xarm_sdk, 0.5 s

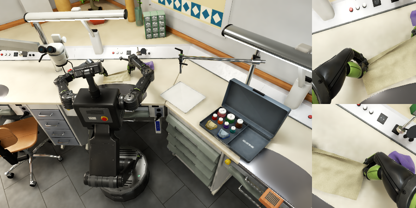R 644 -63 27, -24 24 -94, 97 13 -21, 0, tips 15 60 115, 23 51 123, 5 41 117, -10 40 63, -21 39 57. L 596 151 30, -14 -39 -91, -97 -15 21, 0, tips 18 -44 122, 25 -59 126, 6 -53 123, -10 -40 64, -21 -39 57. Base. Camera -938 -536 1235, 69 10 -71, 8 -99 -6
right.set_servo_cartesian([643.9, -62.6, 27.2, -167.4, -15.3, 94.3])
right.set_gripper_position(0)
right.move_thumb(14.8, 59.9, 115.2)
right.move_index(23.4, 51.1, 123.2)
right.move_middle(5.0, 41.3, 117.0)
right.move_ring(-10.0, 40.3, 62.8)
right.move_little(-21.3, 38.6, 56.9)
left.set_servo_cartesian([596.4, 150.9, 30.4, 166.8, -21.0, -76.4])
left.set_gripper_position(0)
left.move_thumb(18.1, -44.4, 121.8)
left.move_index(24.9, -58.9, 125.5)
left.move_middle(5.8, -53.1, 123.2)
left.move_ring(-10.0, -40.1, 63.6)
left.move_little(-21.4, -38.7, 57.0)
base.move(0.0, 0.0, 0.0)

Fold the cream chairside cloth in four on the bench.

right.set_servo_cartesian([647.7, -61.9, 26.7, -170.2, -15.0, 95.0])
right.set_gripper_position(497)
right.move_thumb(19.7, -1.7, 123.4)
right.move_index(24.1, 81.6, 124.9)
right.move_middle(6.0, 65.5, 124.7)
right.move_ring(-10.0, 40.3, 66.4)
right.move_little(-20.9, 38.7, 59.2)
left.set_servo_cartesian([601.4, 152.2, 28.3, 169.5, -20.0, -77.8])
left.set_gripper_position(238)
left.move_thumb(14.4, -26.0, 124.8)
left.move_index(23.3, -67.8, 124.9)
left.move_middle(6.3, -68.7, 125.1)
left.move_ring(-10.0, -40.1, 65.5)
left.move_little(-21.2, -38.8, 59.3)
base.move(-0.2, 0.0, 0.0)
